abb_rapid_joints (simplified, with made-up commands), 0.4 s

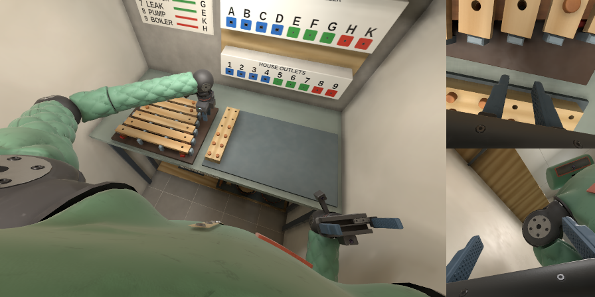R joints -33 4 0 133 0 91 21, 270 -245 1220, -19 5 98, -39 91 -12, 110. L joints 45 53 -63 110 62 -88 -40, 675 292 952, 0 0 -100, 100 -1 0, 32. Torso joints 886. Base. Camera 122 25 1631, 50 16 -85, 31 -95 0
T_ROB_R: MoveAbsJ [-32.7,3.6,0.1,133.4,0.1,90.8,21.4], v10, fine, tool0;
T_ROB_R: g_MoveTo 110.0;
T_ROB_L: MoveAbsJ [44.8,53.0,-63.2,109.7,61.9,-87.9,-39.8], v10, fine, tool0;
T_ROB_L: g_MoveTo 32.2;
Set_torso [886.3];
Set_base [0.0,0.0,0.0];

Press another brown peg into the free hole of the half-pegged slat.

T_ROB_R: MoveAbsJ [-32.8,3.6,0.0,133.5,-0.1,90.8,21.3], v10, fine, tool0;
T_ROB_L: MoveAbsJ [45.8,43.3,-65.5,108.2,58.0,-91.3,-33.2], v300, fine, tool0;
Set_base [0.0,0.1,0.0];
